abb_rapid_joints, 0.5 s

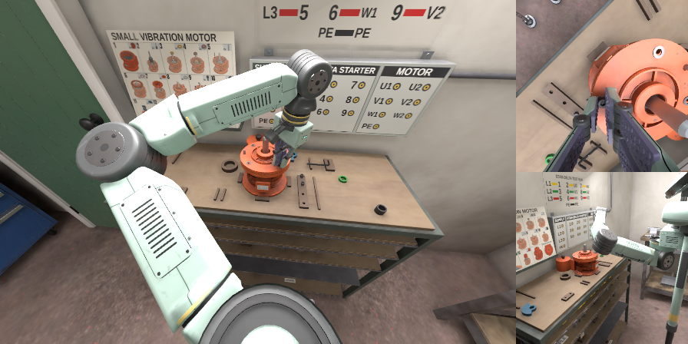R joints -58 109 67 113 72 105 160, 648 3 161, 11 12 -99, 63 76 16, 9. Torso joints 620. Base. Head 9 43. Camera 238 13 494, 72 11 -68, 15 -99 0
MoveAbsJ [-58.0,109.3,66.6,113.1,71.6,105.4,159.9], vmax, fine, tool0;
g_MoveTo 8.9;
Set_torso [619.6];
Set_base [0.0,0.0,0.0];
Set_head [8.7,43.2];

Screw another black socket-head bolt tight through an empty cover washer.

MoveAbsJ [-60.3,114.9,69.9,113.1,68.3,99.7,113.3], vmax, fine, tool0;
g_MoveTo 16.0;
